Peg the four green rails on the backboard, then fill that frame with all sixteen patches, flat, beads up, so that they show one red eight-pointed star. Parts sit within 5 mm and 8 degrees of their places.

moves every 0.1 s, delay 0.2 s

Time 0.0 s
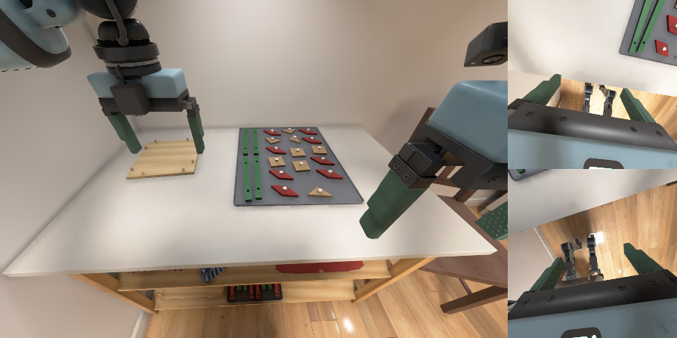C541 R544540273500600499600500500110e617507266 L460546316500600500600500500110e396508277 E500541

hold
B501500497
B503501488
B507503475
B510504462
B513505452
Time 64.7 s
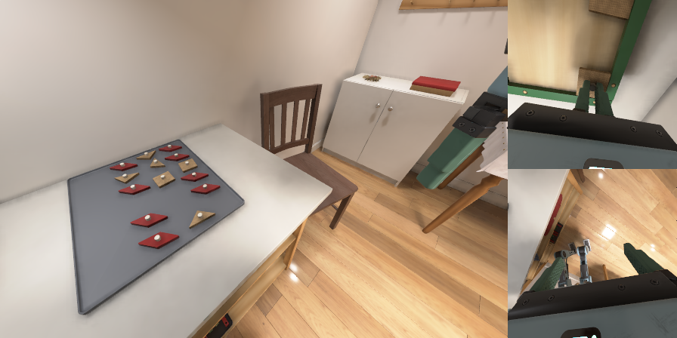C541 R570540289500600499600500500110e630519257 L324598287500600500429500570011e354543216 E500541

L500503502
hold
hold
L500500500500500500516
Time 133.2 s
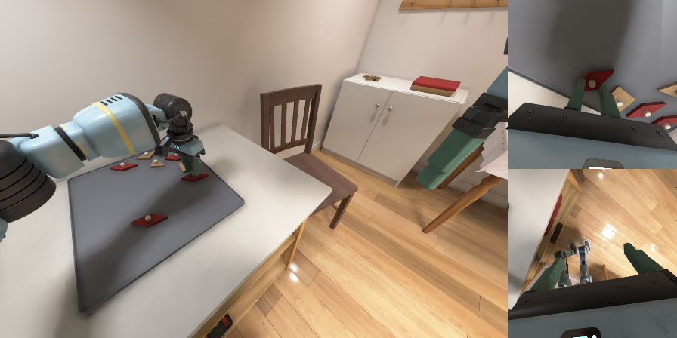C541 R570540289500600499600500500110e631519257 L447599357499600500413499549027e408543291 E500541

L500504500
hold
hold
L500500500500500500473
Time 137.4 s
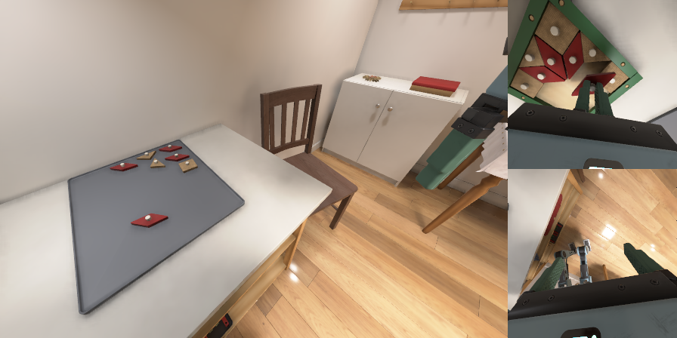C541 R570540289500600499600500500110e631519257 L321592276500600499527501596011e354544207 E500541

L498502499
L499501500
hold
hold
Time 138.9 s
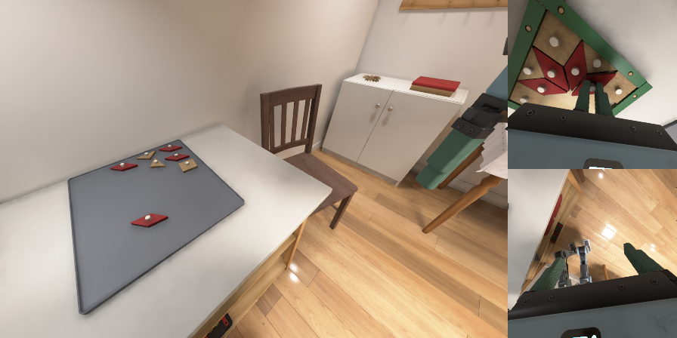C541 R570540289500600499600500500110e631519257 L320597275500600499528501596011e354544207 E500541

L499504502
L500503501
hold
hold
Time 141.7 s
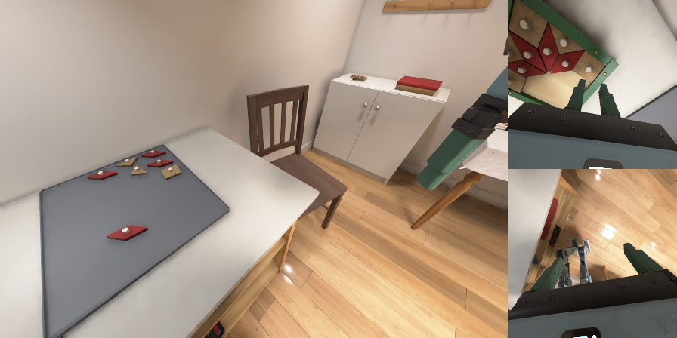C541 R570540289500600499600500500110e631519257 L320586276500600500528500596027e354543208 E501541

B539465457
B538466458
B535468461
B530473466
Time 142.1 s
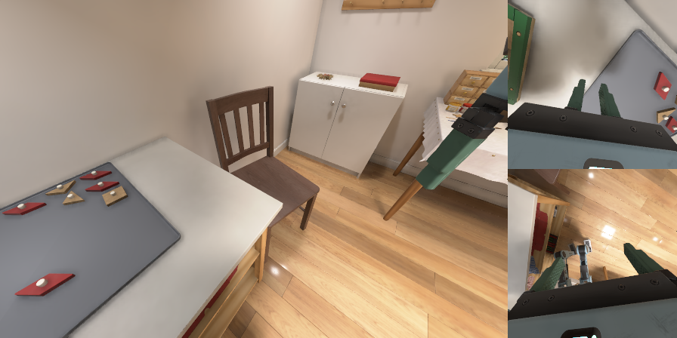C541 R570540289500600499600500500110e631519257 L320586276500600499528501596027e354543208 E500541

B524478473
B517486482
B508493491
hold
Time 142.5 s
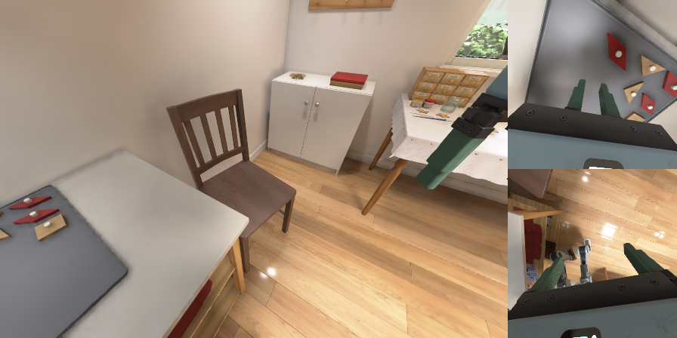C541 R570540289500600499600500500110e630519256 L320586275500600499528501596027e354543207 E500541

hold
hold
hold
hold
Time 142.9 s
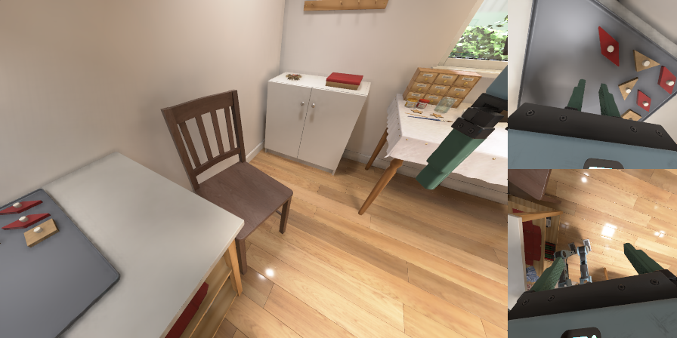C541 R570540289500600499600500500110e631519257 L320586276500600500528500596027e354543208 E501541

hold
hold
E504500
E521499
E551496
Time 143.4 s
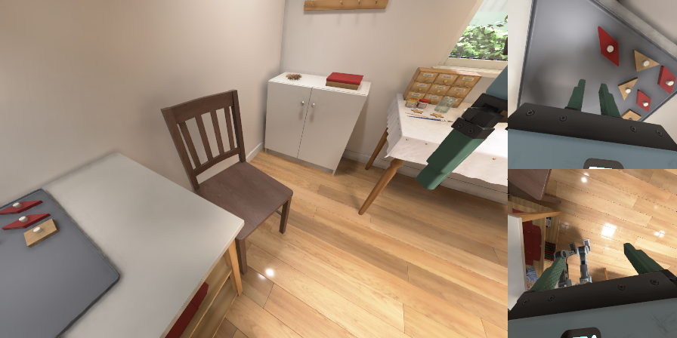C541 R570540288500600499600500499110e631519256 L320586277500600500529500596027e354543209 E501541

E586494
E616492
E634491
E639490
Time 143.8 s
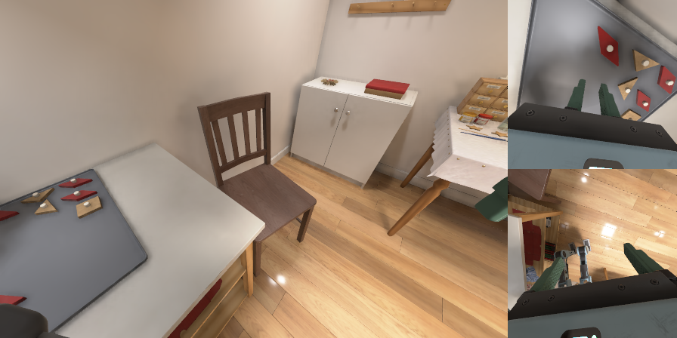C540 R584540266500600499595500470110e633520217 L341586327500600500555500583027e354543252 E518540

E629491
E605492
E570495
hold
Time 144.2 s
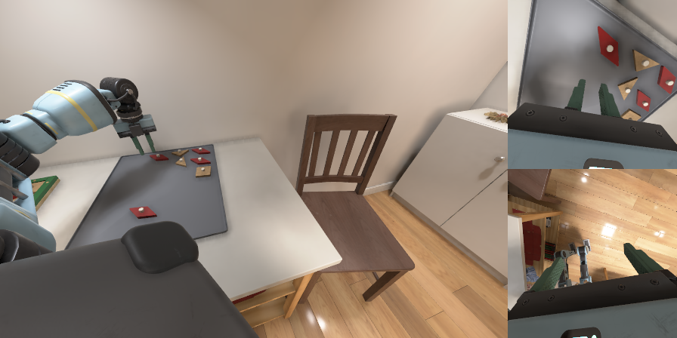C537 R590541211500600499562500421110e602520144 L425587400500600500593500537027e393544331 E552538

hold
hold
hold
hold
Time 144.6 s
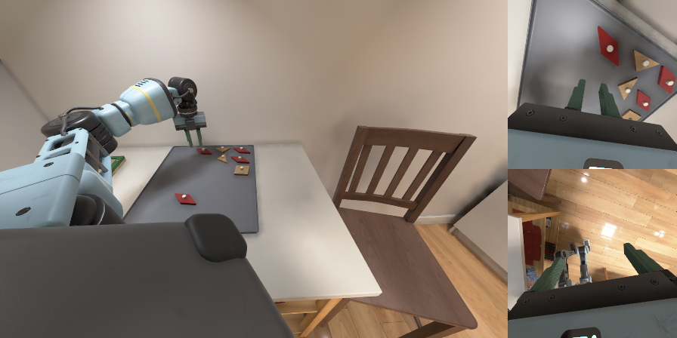C537 R588541204499600499555500416110e594521135 L440587406500600500596500529027e402544340 E557537

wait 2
L503500499500499500500
L508500496500497500500
L521500492500493500500
L533500487500489500500
L542500483500486500500
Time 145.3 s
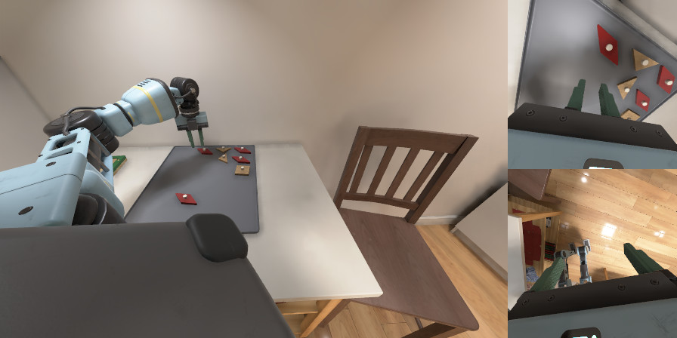C537 R588541204499600499555500416110e594521135 L444587404500600500594500534027e403544340 E557537

L546500481500484500500
L549501480500484500500
L549503480500484500500
L546509481499484499500
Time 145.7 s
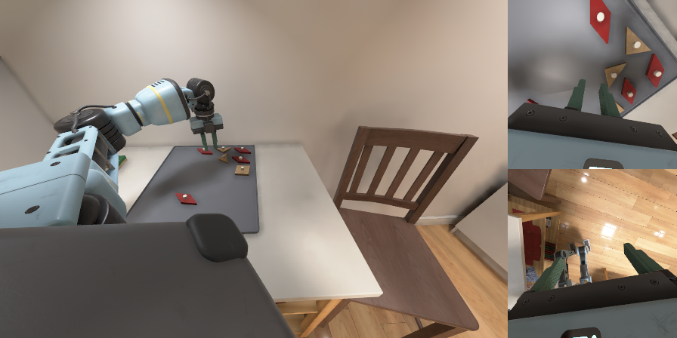C537 R588541204499600499555500416110e594521135 L461588397499600500586500551027e408543344 E557537

L542515483499485499500
L535518486500488500500
L528517489500491500500
L519514492500493500500
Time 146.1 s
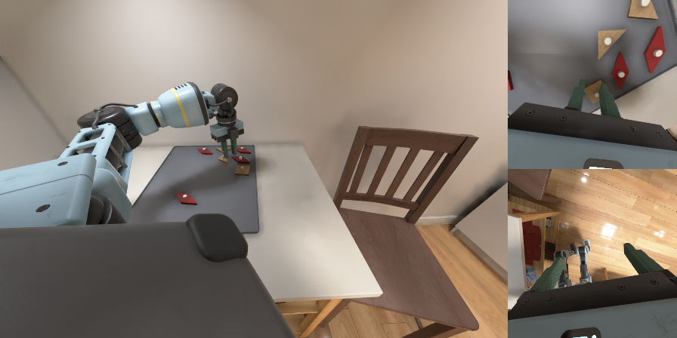C537 R588541204499600499555500416110e594521135 L480592390500600500572500569027e417544348 E557537

L511510495500495500500
L505505498
L503502499
hold
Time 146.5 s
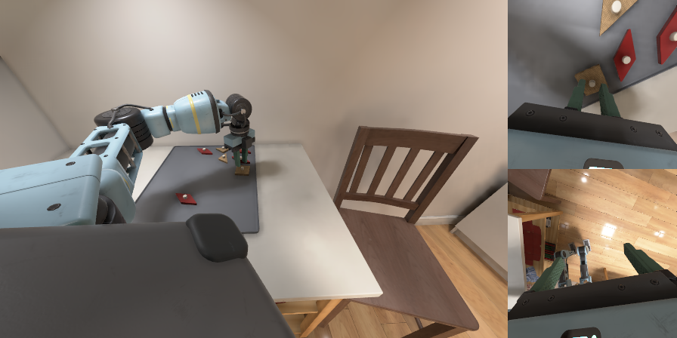C537 R588541204499600499555500416110e594521135 L487598387499600500565500576027e420545350 E557537

hold
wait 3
L499500500
hold
hold
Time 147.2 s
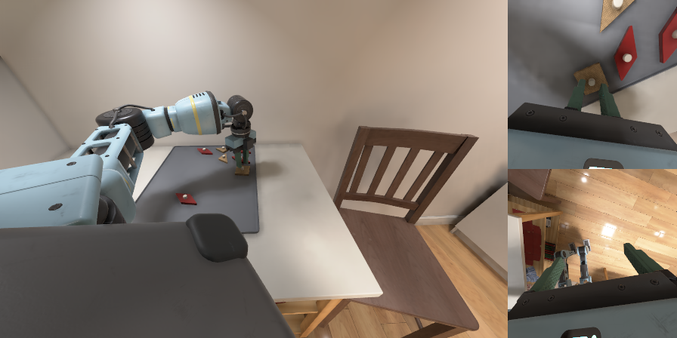C537 R588541204499600499555500416110e594521135 L487598387499600500566500575027e420545350 E557537

hold
L499503500
L499507500
L499509500
L499510500
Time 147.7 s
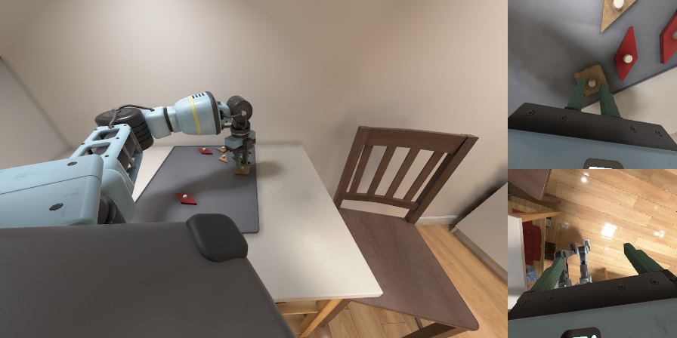C537 R588541204499600500555500416110e594521135 L487600386499600500566500575027e420545350 E557537

L500508500
L500504500
hold
L500501500500500500473
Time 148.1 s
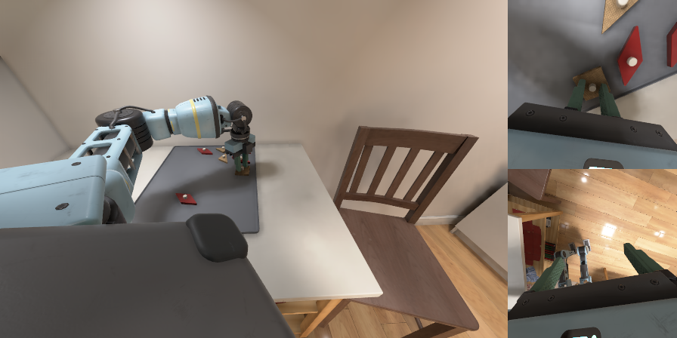C537 R588541204499600499555500416110e594521135 L487602386499600500566500575027e420545350 E557537

hold
hold
hold
hold
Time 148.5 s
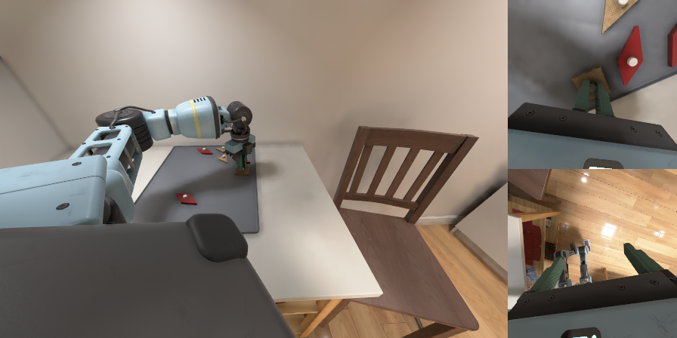C537 R588541204499600499555500416110e594521135 L487603386499600500566500575011e420546350 E557537

hold
L500496500
L498490500
L491480498500499500500
L482472496
L468471494500499500500
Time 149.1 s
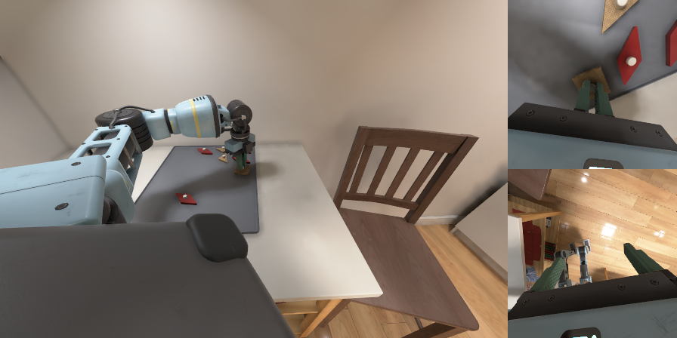C537 R588541204499600499555500416110e594521135 L486600386499600500566500575011e418545349 E557537

L457476492500498500500
Re500500499 L450486491e461501476
L447494491499498500500e461503472
L447499491499497500500e463505471
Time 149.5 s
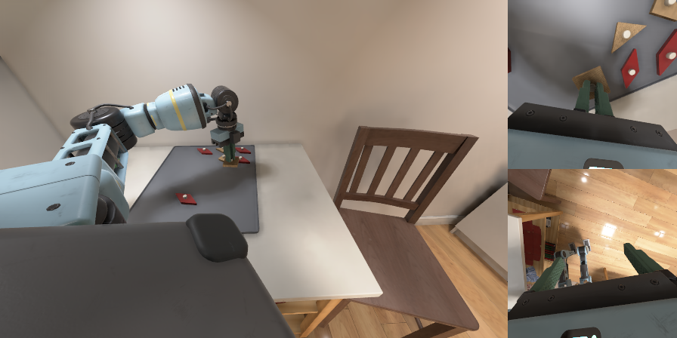C537 R588541204499600500555500416110e594520135 L472588383500600501564499577011e404544341 E557537

L447501490e466504469
L447501490500498500500e467503466
L446500490500498500500e469503464
L446499490500497500500e474503466
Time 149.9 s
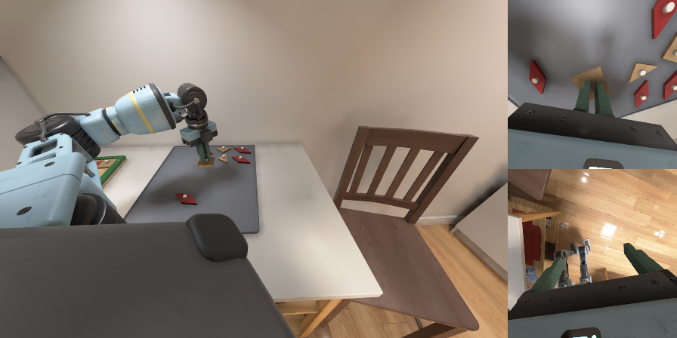C537 R588541204499600499555500416110e594520135 L449588379500600500561500579011e389545328 E557537

L446501490e477497466
L447501490499498501500e478490464
L447500490500497501500e482492466
L447500491500497500500e485498468
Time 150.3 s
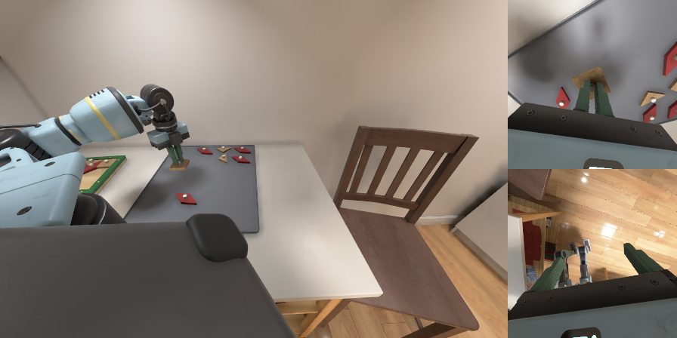C537 R588541204499600499555500416110e594521135 L423588374500600500558500581011e378544312 E557537

L446500491500498500500e487501469
L446500490500498500500e489500470
L447500490500498500500e492500475
L447500491500498501500e494500478
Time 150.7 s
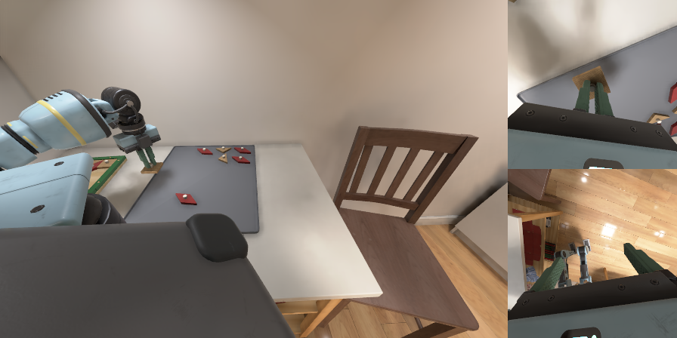C537 R588541204499600500555500416110e594521135 L400588369500600500555500583011e373544298 E557537

L447500491500498501500e495500480
L447500490500497500500e496499483
L448501491500497500500e497499486
L449503491500498501500e498499490
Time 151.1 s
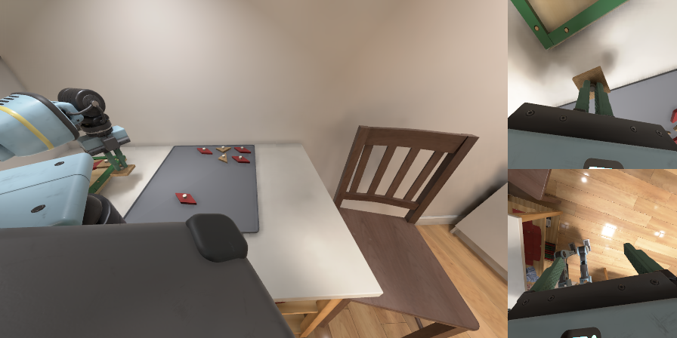C537 R588541204500600500555500416110e594520135 L377588365500600499552500585011e370544289 E557537

L453506492500498501500e499501492
L461510493
L469513494500499500500
L478513496
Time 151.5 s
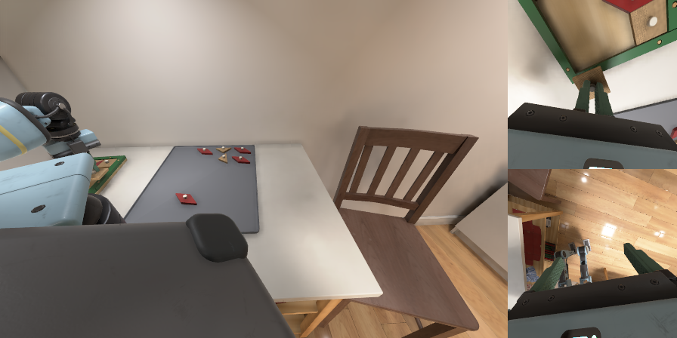C537 R588541204499600499555500416110e594520135 L359590362500600499550500587011e370544286 E557537

L486510498500499501500
L493505499
L498502500
hold
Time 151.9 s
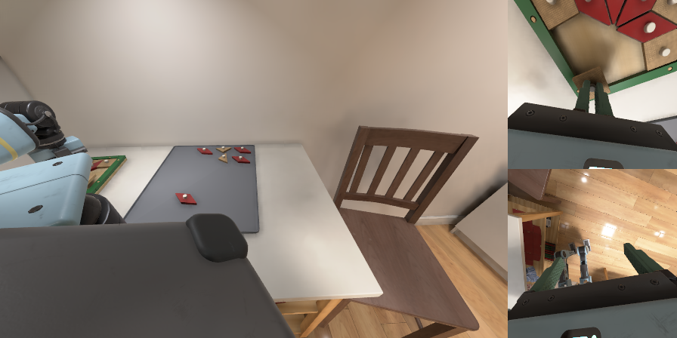C537 R588541204499600500555500416110e594520135 L350595360500600499549501587011e370545286 E557537

hold
hold
L500501500
L500503501
L500505502
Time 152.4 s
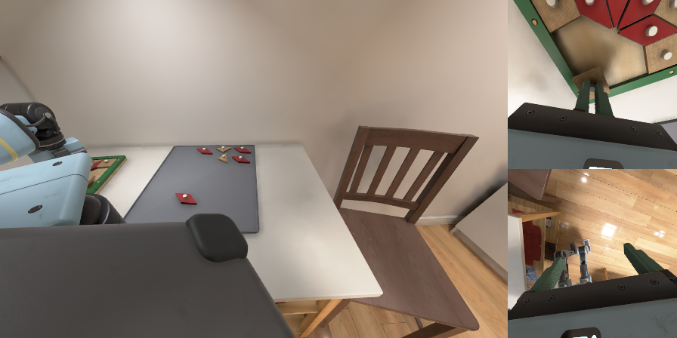C537 R588541204499600499555500416110e594520135 L350595360499600499549501587011e370545286 E557537

L500506501
L500506500
L500505500
L500505500
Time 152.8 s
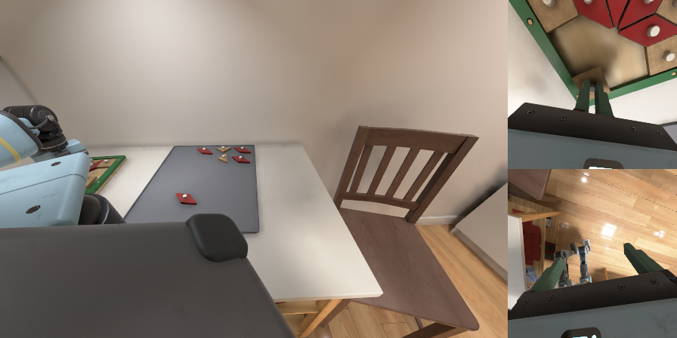C537 R588541204499600499555500416110e594520135 L350597360500600499549501587011e370546287 E557537

L501506500
L502505498
L501504498e500506496
L500502499
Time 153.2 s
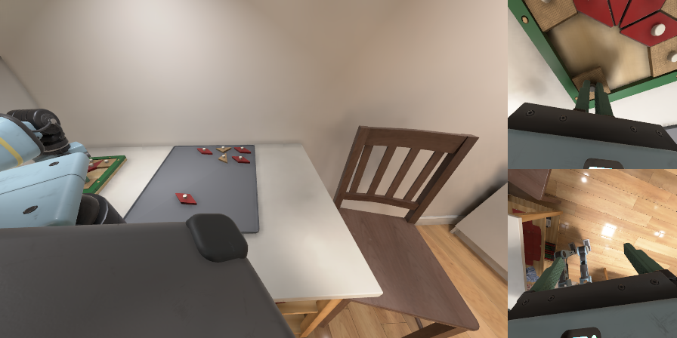C537 R588541204499600499555500416110e594520135 L350600360499600499549501587011e370547286 E557537

hold
hold
L500501500500500500516
hold
hold
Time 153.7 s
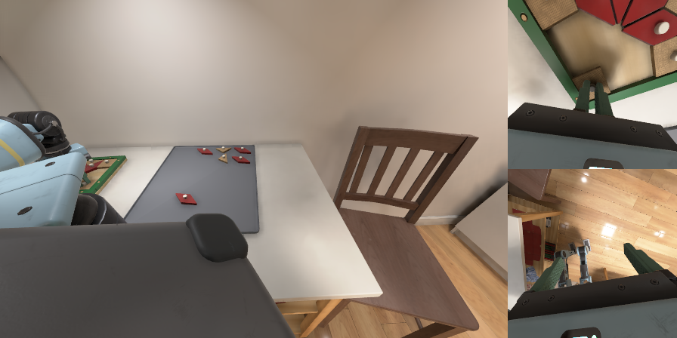C537 R588541204499600499555500416110e594521135 L350600360499600499549501587013e370548286 E557537

hold
hold
L500497500
L501494500
L505485503500501500500
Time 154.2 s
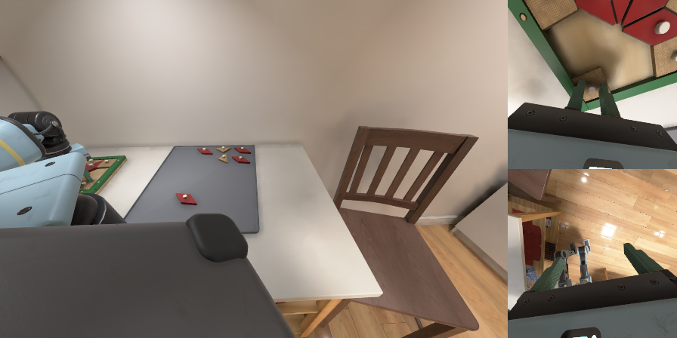C537 R588541204499600499555500416110e594521135 L350601360499600499549501587027e370548286 E557537

L512475507500503500500
L524475514500506500500
L537482521500509500500e503493517
L544491526500511500500e505499523
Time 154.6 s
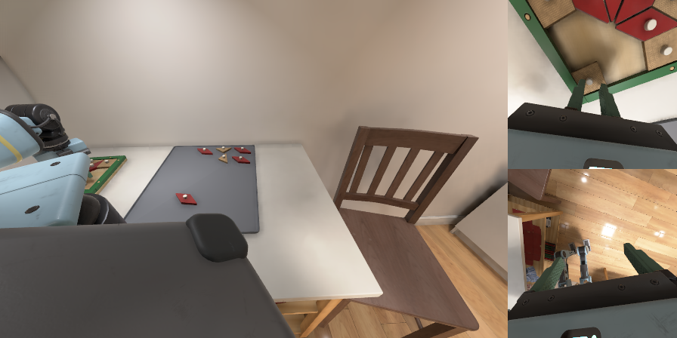C537 R588541204499600500555500416110e594521135 L356592363499600499553501585027e370544288 E557537

L546497528500512500500e507501526
L547500528500512499500e509501529
L548499528500512499500e510500529
L548500527500512500500e512499532
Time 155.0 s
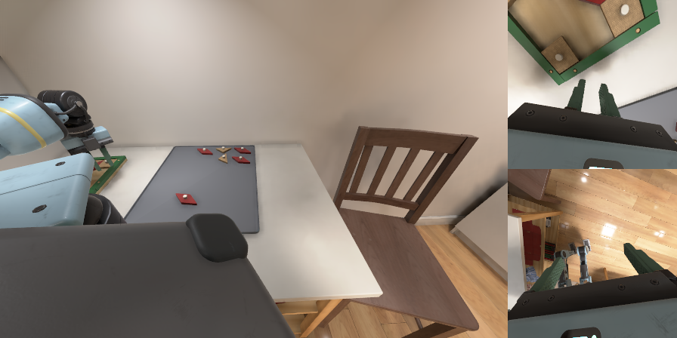C537 R588541204499600499555500416110e594521135 L373589373499600499565501576027e373543299 E557537

L548500528500512500500e514499532
L547500528500512500500e517500534
L547500528500512500500e519500533
L547500527500512500500e522500535
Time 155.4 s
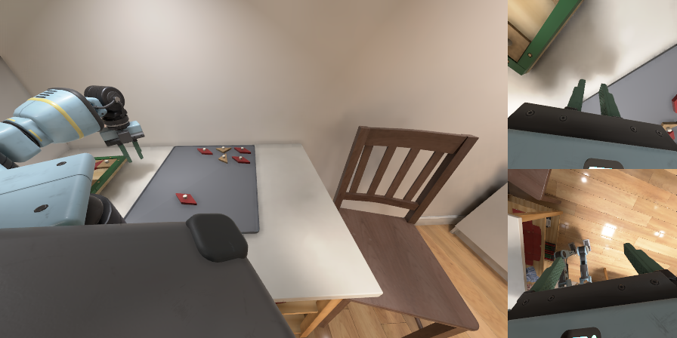C537 R588541204499600499555500416110e594521135 L395589387499600499579501562027e379543313 E557537

L547499527500511499500e524499533
L547500527501511499500e526500533
L548500528501512500500e530501533
L548499528500512500500
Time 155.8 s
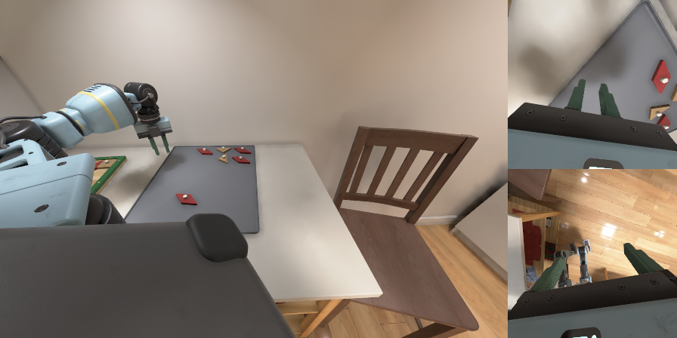C537 R588541204499600499555500416110e594520135 L416589399500600499588501547027e389543328 E557537

L547501528500512500500
L547500528501512500500
L547500527501512500500
L546503527500511500500
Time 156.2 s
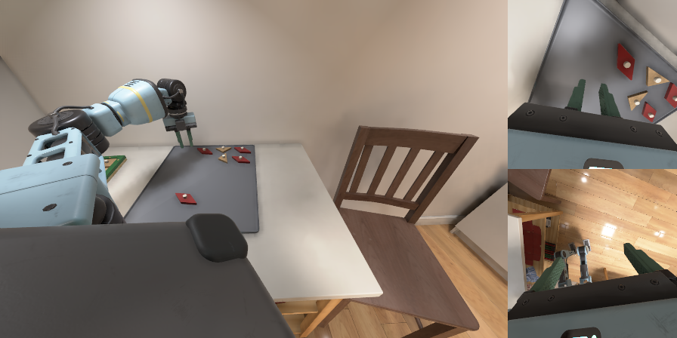C537 R588541204500600500555500416110e594520135 L436589411499600499595501530027e405543342 E557537

L543508526500510500500
L538513522501509500500
L531516518501508500500e536501512
L522515513501506500500
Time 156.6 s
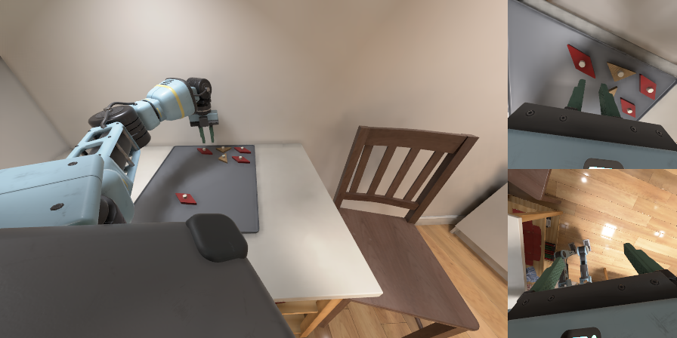C537 R588541204500600499555500416110e594520135 L453591421500600499599501517027e425545352 E557537

L516511509501504500500
L508508505
L503504503500501500500
hold
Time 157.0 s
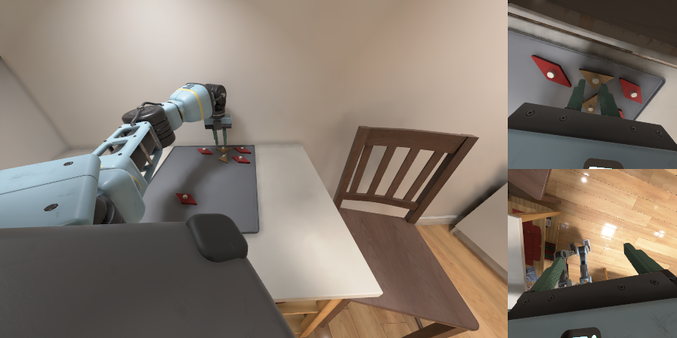C537 R588541204499600499555500416110e594520135 L462597426499600500600501509027e435545355 E557537

hold
L500500500
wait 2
L500503500
L500505500
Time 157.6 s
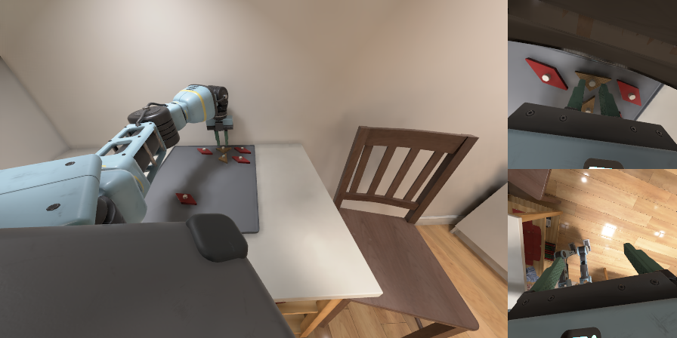C537 R588541204499600499555500416110e594520135 L462598427499600499600501508027e435545355 E557537

L500508500
L500508500
L500506499
L500504500
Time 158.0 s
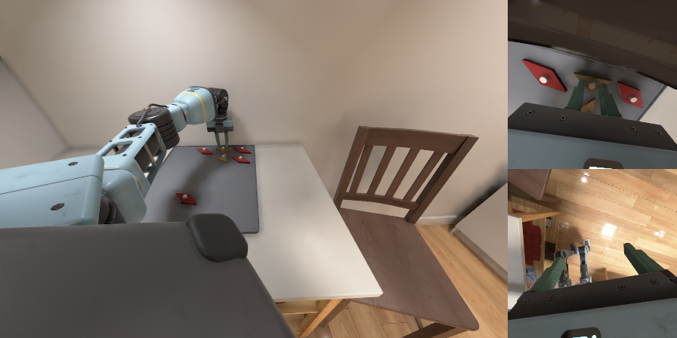C537 R588541204499600499555500416110e594520135 L462601427499600499600501508027e435546355 E557537

L500502500
hold
L500500500500500500473
hold
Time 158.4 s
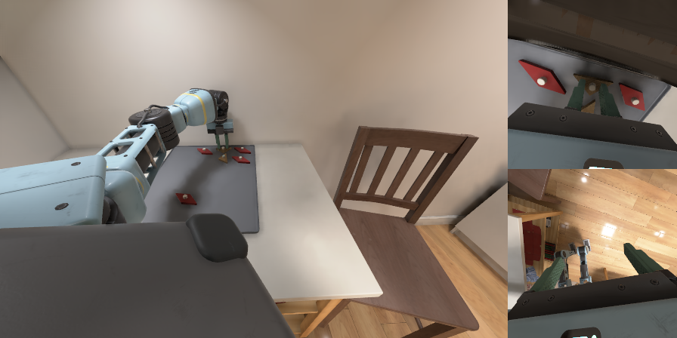C537 R588541204499600499555500416110e594520135 L462602427499600499600501508027e435547355 E557537

hold
hold
hold
hold
